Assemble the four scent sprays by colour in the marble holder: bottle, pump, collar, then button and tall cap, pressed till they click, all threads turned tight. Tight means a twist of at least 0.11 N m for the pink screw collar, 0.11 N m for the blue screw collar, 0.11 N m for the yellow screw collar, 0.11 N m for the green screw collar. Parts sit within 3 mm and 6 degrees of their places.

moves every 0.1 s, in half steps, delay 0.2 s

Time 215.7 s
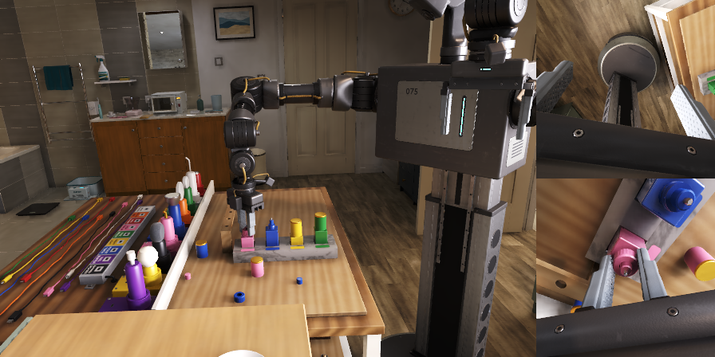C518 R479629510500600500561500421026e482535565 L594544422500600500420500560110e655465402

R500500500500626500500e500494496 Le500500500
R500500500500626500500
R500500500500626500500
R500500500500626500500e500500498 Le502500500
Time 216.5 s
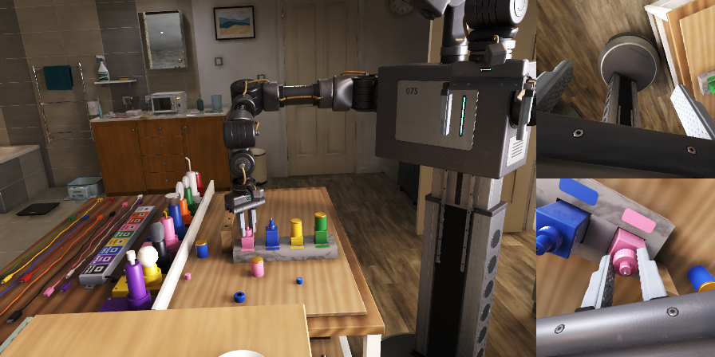C518 R479629510501600500416500446026e482536565 L594545422500600500420500560110e655465402

R500500500500626500500e500490498
R500500502500626500500
R500500500500628500500
R500500500500628500500
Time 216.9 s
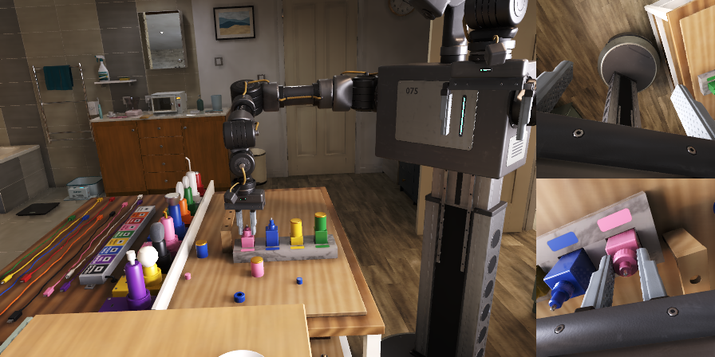C518 R479629510500600500403500525026e482536566 L594545422500600500420500560110e655465402

R500500500500620500500e500510502
R502500500500582500500
R502500500500538500500
hold
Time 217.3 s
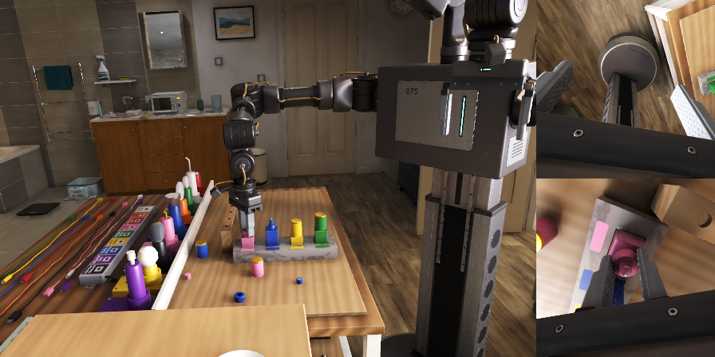C518 R479630510500600500452500588026e482539566 L594545422500600500420500560110e655465402

hold
R502500500500496498510
R502500500500486498509
R502500500500452500500
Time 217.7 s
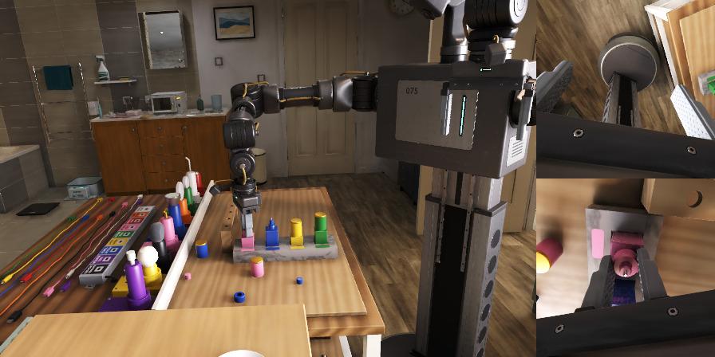C518 R479630510500600500467500595026e482539566 L594545422500600500420500560110e655465402

R500500500500416500500
R500498500500390500500
R500498500500384500500e498482496
R500498500500384500500
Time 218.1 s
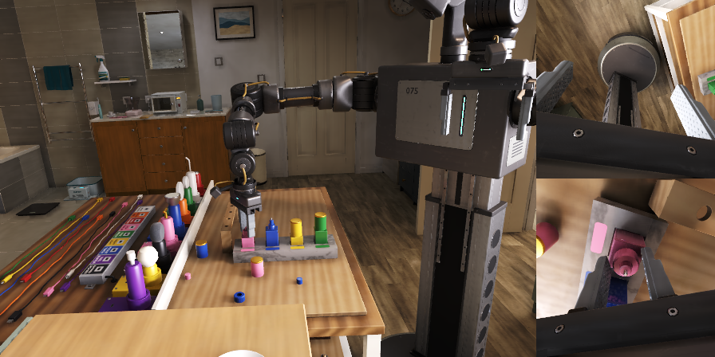C518 R479630510500600500450500587035e482539566 L594545422500600500420500560110e655465402

R500500500500384500500
R500500500500384500500
R500500500500384500500e500484494
R500500500500384500500
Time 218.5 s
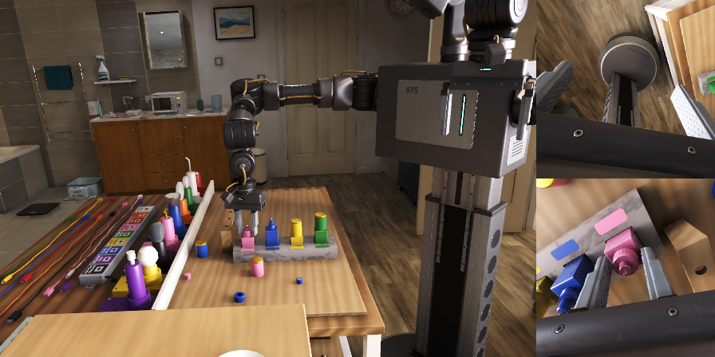C518 R479630510500600500402500520035e482536565 L594545422500600500420500560110e655465402

R500500500500382500500
R500498500500384500500
R500500502500384500500e500480494
R500500500500384500500
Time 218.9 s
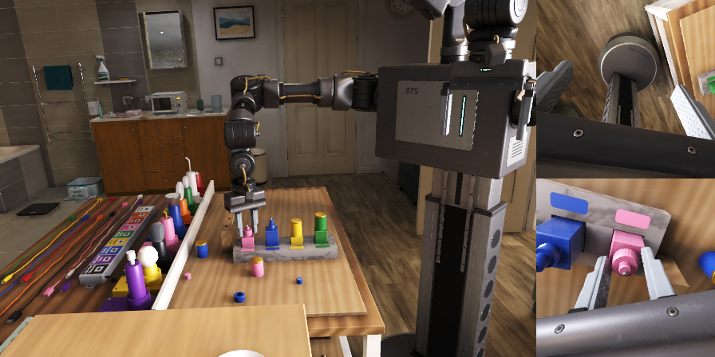C518 R479630510501600500415500447035e482533564 L594545422500600500420500560110e655465402

R500500500500382500500
R500500500500382500500
R500498500500384500500
R500498500500384500500e502480492
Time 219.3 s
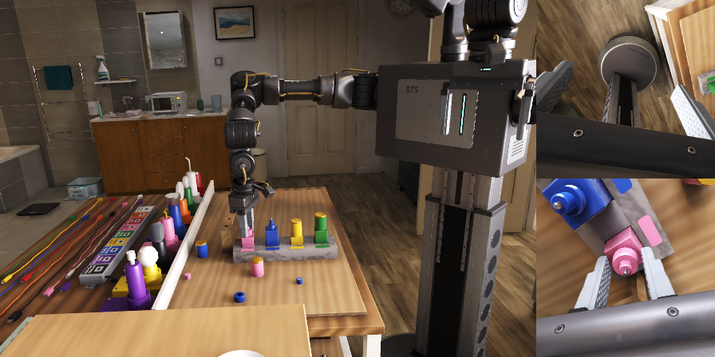C518 R479630510500600500475501403035e482530563 L594545422500600500420500560110e655464402

R500500500500384500500e502488494
R500500500498382500500
R502500500498382500500
R500498500500384500500e500504502
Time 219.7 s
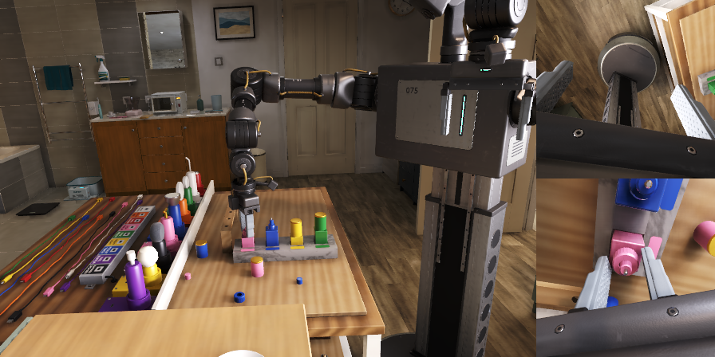C518 R479630510500600501548501413035e482528561 L594545422500600500420500560110e655465402

R500500502500390500481
R500500500500424500500
R500500500500468500500
R500500500500530500500
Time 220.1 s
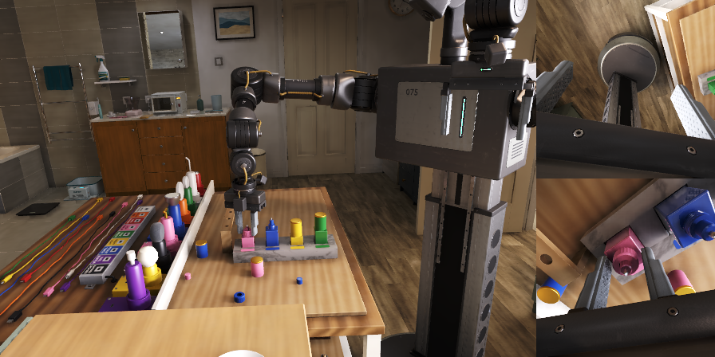C518 R479629510500600500592500462035e482528562 L594545422500600500420500560110e655466403

R500500500500580500500
R500500500500610500500
R500500500500618500500
R500500500500618500500
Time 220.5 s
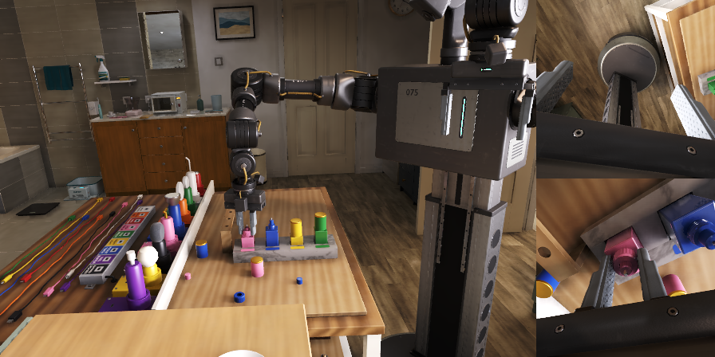C518 R479630510500600500593500464026e482529562 L594545422500600500420500560110e655466403

R500500500500618500500
R500500500500618500500
R500500500500618500500e500510502
R500500500500618500500
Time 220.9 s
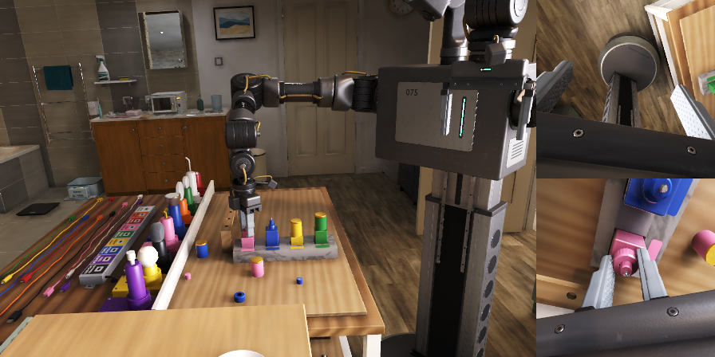C518 R479630510500600500542500409026e482533564 L594545422500600500420500560110e655466403

R500500500500618502500
R500500500500620502500
R500500500500620500500
R500500500500618500500e500512502 Le500502500
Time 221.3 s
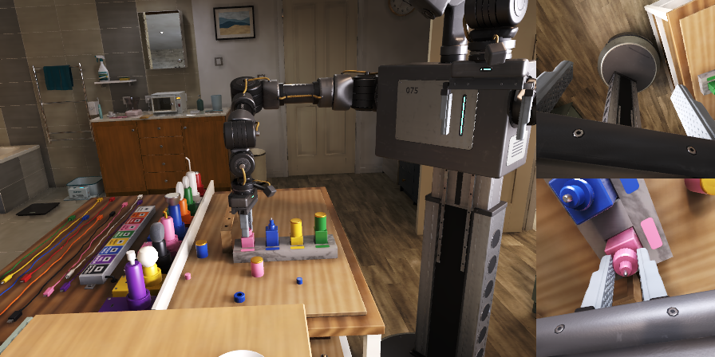C518 R479630510500600500466500406026e482535565 L594545422500600500420500560110e655465402

R500500500500618500500e500498500
R500500500500618500500e500490498
R500500500500618500500
R500500500500616500500
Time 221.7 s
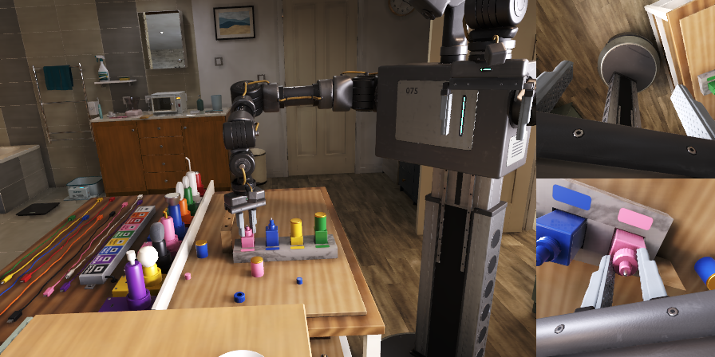C518 R479630510500600500410500457026e482537565 L594545422500600500420500560110e655465402

R500500500500618500500e500502502
R500500500500618500500e498494500
R500500500500618500500
R500500500500616500500
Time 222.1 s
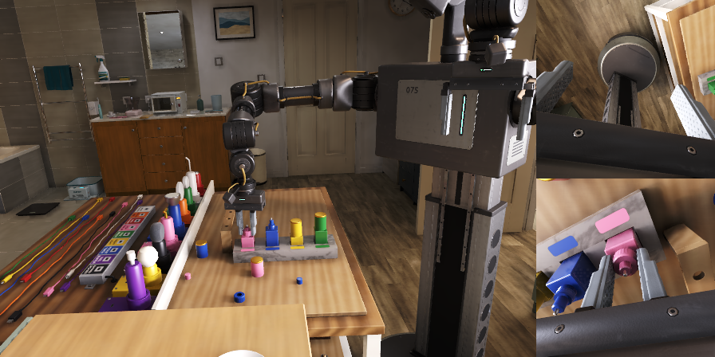C518 R479630510500600500402500522026e482538566 L594545422500600500420500560110e655465402

R500500500500612500500e500510504
R500500500500578500500
R502500500500538500500
hold
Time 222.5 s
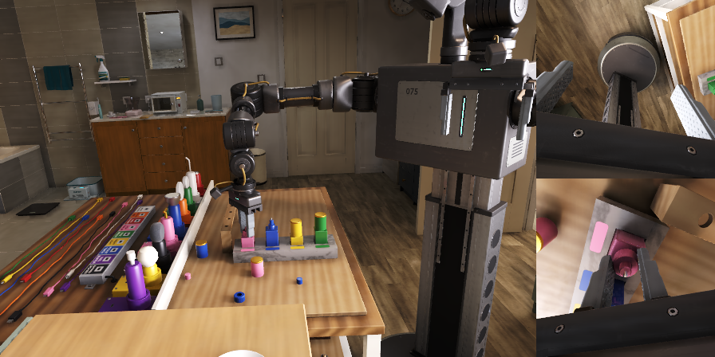C518 R479630510500600500444500583027e482539566 L594545422500600500420500560110e655465402

hold
hold
R500500500500502500513
hold
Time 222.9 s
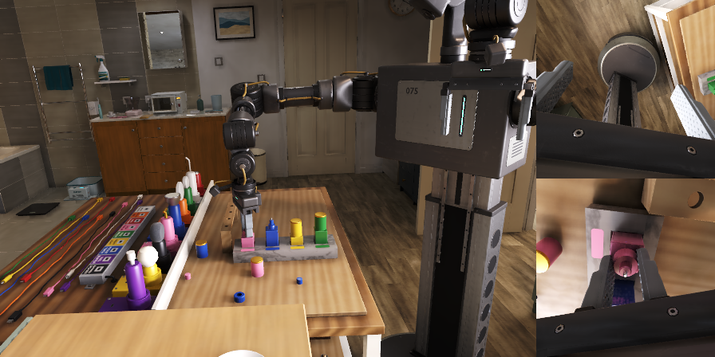C518 R479630510500600500466500594026e482539566 L594545422500600500420500560110e655465402

hold
hold
R500488500
R502468500e500476504
R490448492500500502491e500452496
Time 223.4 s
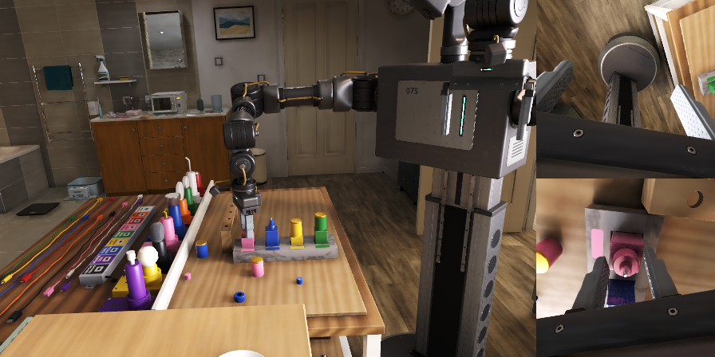C518 R479630510500600500467500594039e482539566 L594545422500600500420500560110e655465402

R471442477498500504500e503440480
R447460460498500508500e503454462
R428496446498500510500
R416526440496500512500
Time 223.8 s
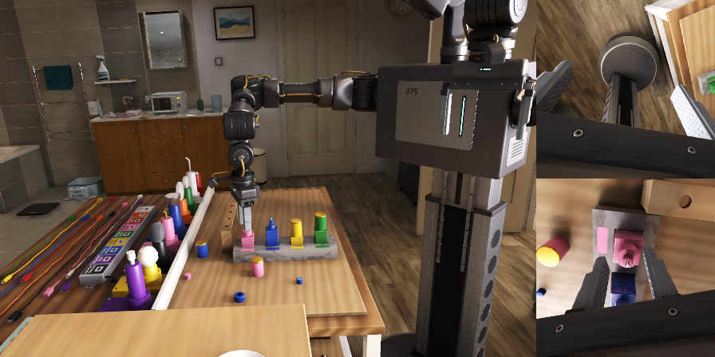C518 R477622509499600499467500594039e482531565 L594544422500600500420500560110e655465402

R412540437496500512500
R412544439496500512500
R414546440496500512500
R416548438496500514500
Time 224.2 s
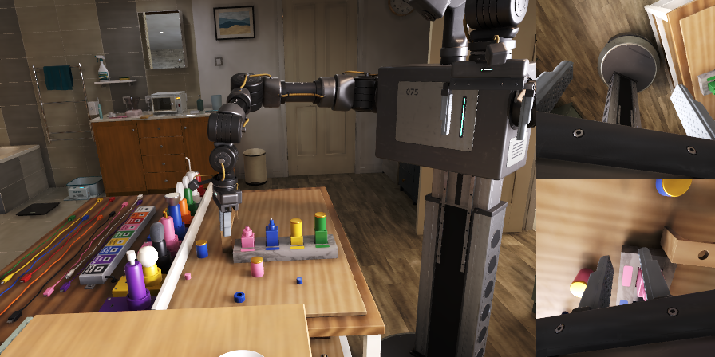C518 R462624498492600497467500595030e482532554 L594545421500600500420500560110e655466402

R418548438496500514500
R427548446496500512500
R445546460
R467536477498500506500
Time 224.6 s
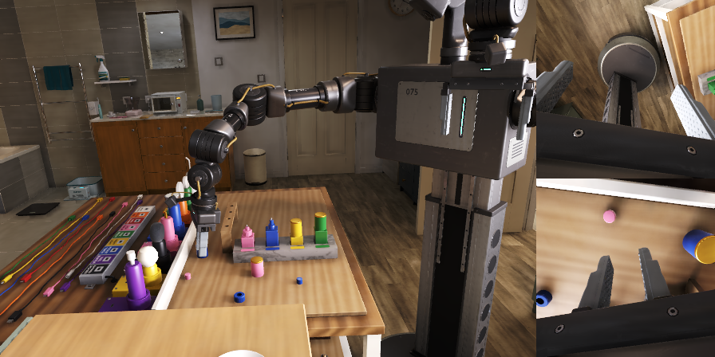C518 R446633486485599495467500595030e485540538 L594545422500600500420500560110e655465402

R484520490
hold
hold
hold
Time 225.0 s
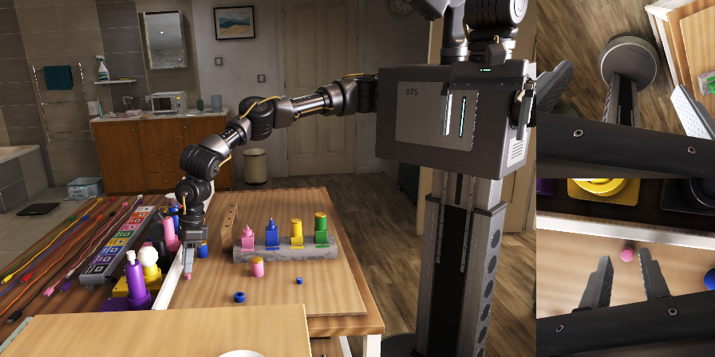C518 R438639480482598493467500595030e490548527 L594545421500600500420500560110e655465402

hold
hold
R500516500
R500528502
R500536502
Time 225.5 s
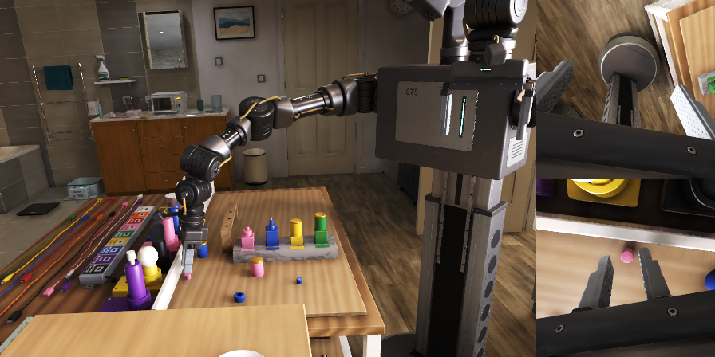C518 R438639480481598493467500595030e490548527 L594545422500600500420500560110e655465402

R500528500
R500518500
hold
hold
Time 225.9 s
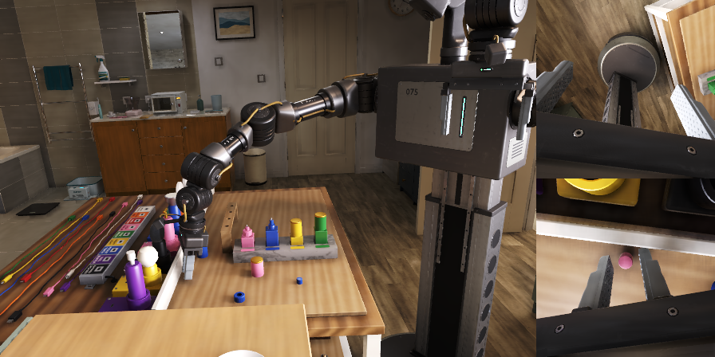C518 R438645481481598493467500595030e491552526 L594545422500600500420500560110e655466402

R502500500502500500470
R500500500
hold
hold
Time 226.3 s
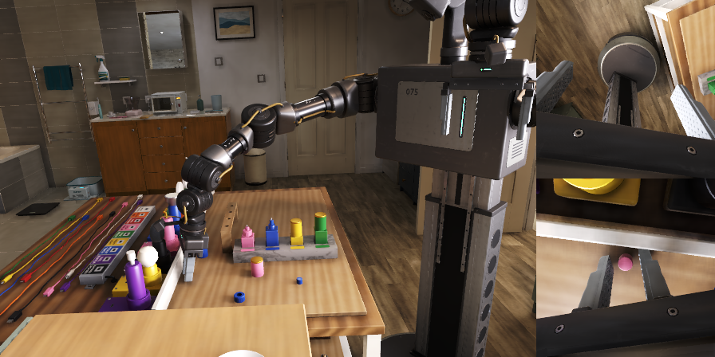C518 R438646481481598493467500595030e491553525 L594545422500600500420500560110e655465402

hold
hold
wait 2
R506482504500496500500
R516466510500492500500
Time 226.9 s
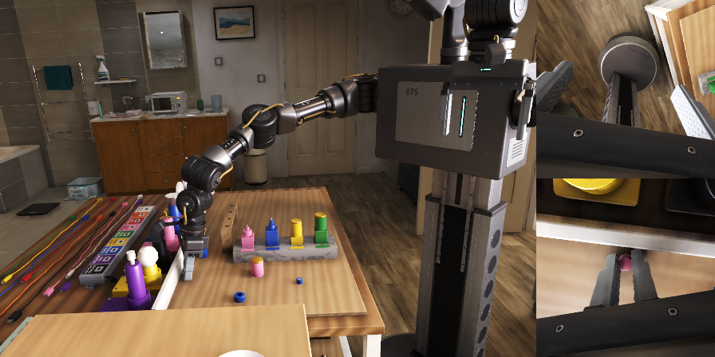C518 R438646481481598494467500595014e492553524 L594545422500600500420500560110e655465402

R535448527498484500500e462438581
R557444542498478498500e461432603 Le500494502
R573440552500474498500e467434611
R580446558500472498500e477446607 Le502504504
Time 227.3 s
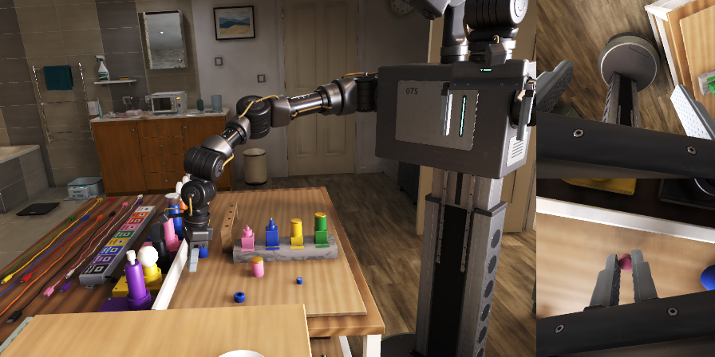C518 R441641482481598493463499593014e488547532 L594545421500600500420500560110e655465402

R578440556500472500500
R578444558500472498500
R580444556502472498500
R580444558502472498500
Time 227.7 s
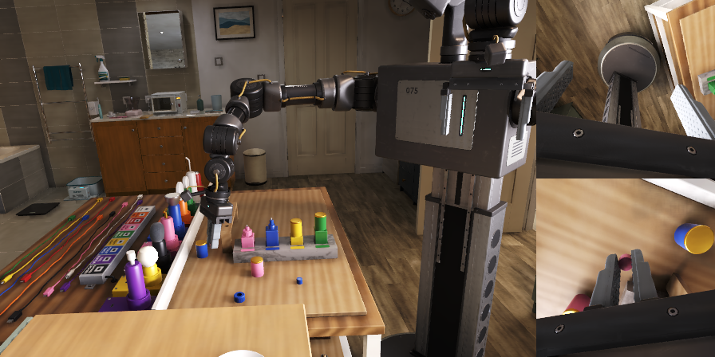C518 R455630493483598489447500585014e482535553 L594545422500600500420500560110e655465402

R582446558500472498500e506464576
R578456556500474498500e508470570
R561488544500480498500
R537518529502486500500
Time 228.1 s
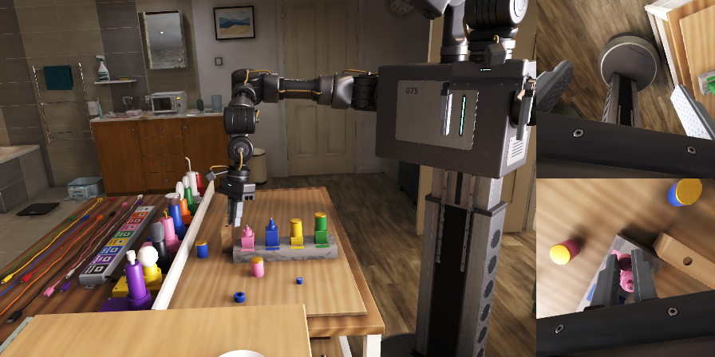C518 R472618505485598486431500572014e482529569 L594545422500600500420500560110e655465402

R518526513
R504514504
hold
hold
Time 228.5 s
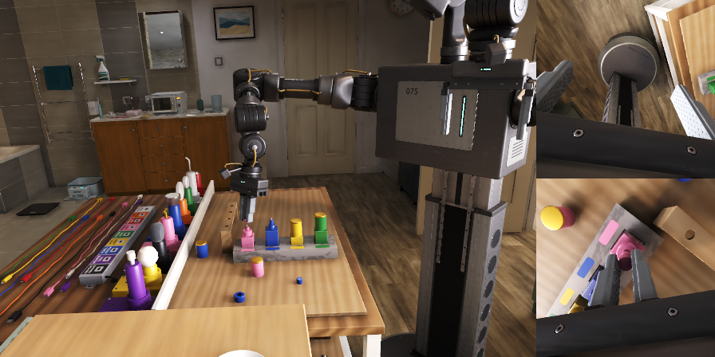C518 R478620510486598485425500566014e483528576 L594545422500600500420500560110e655465403

hold
hold
R500510498
R500518498498500498500
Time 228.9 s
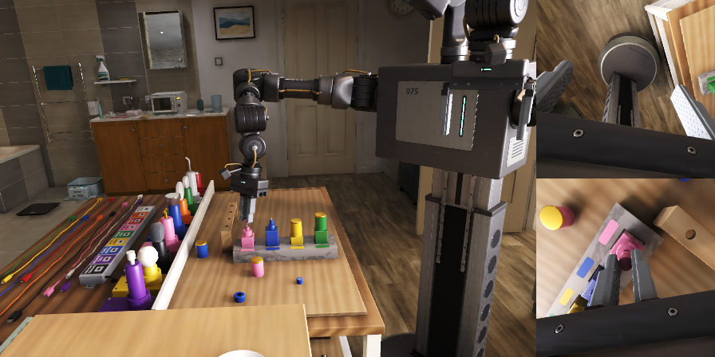C518 R478620510486598485425500566014e483529576 L594545422500600500420500560110e655465403

R500518500
hold
R500504502
hold
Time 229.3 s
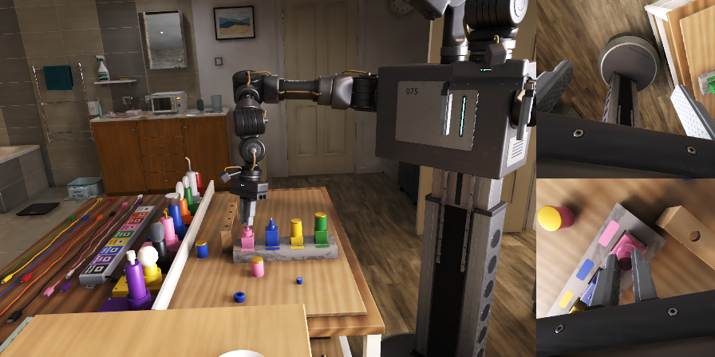C518 R478622510487598485425501566014e483530576 L594545421500600500420500560110e655465403

R500504500502500500500
hold
hold
R500512500
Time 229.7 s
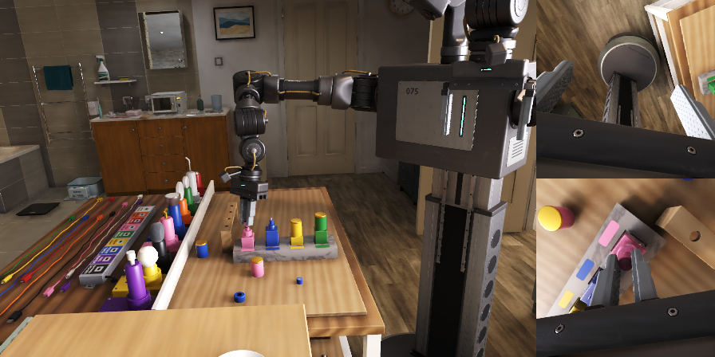C518 R478622510487598485425501566014e483530576 L594545422500600500420500560110e655465403

R500520500
R498526498
R498528498
R498524498
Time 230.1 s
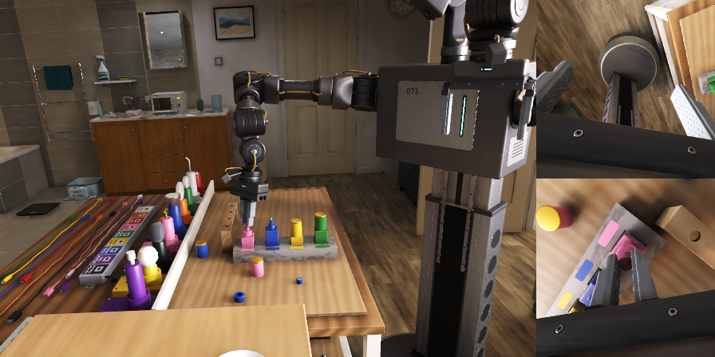C518 R478623510487598485425500567014e483531575 L594545422500600500420500560110e655465402

hold
hold
hold
hold
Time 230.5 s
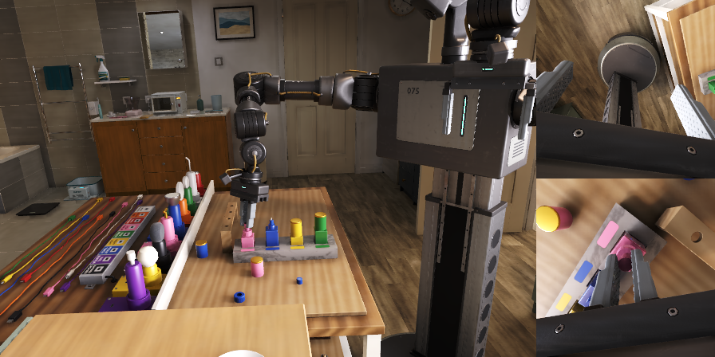C518 R478623510486598485425500566015e483531575 L594545422500600500420500560110e655465402

R500512500
R500504500
R500502500
R500500500500500498513
hold
